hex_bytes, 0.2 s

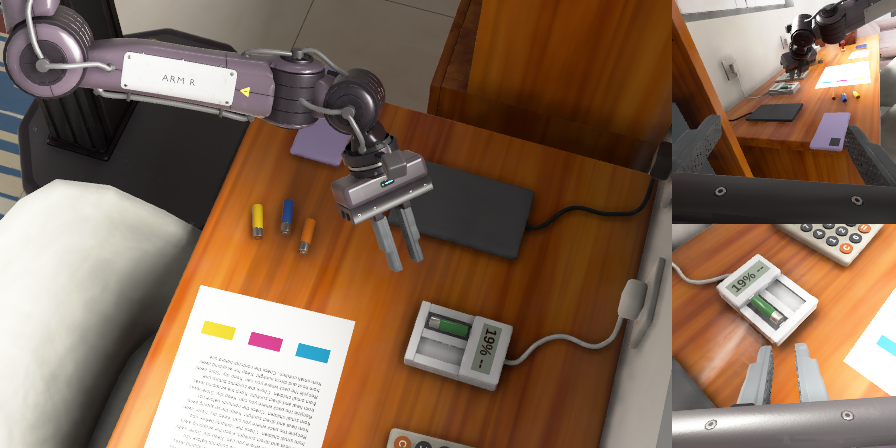R 85 1246 638, 31 72 -62, -88 -4 -48, 19. L 44 1143 1184, 12 7 -99, -94 33 -9, 110. Camera 1333, 0 88 48, 100 0 0

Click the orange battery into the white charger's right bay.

70D87B74269582D939D3C800800800800800800000
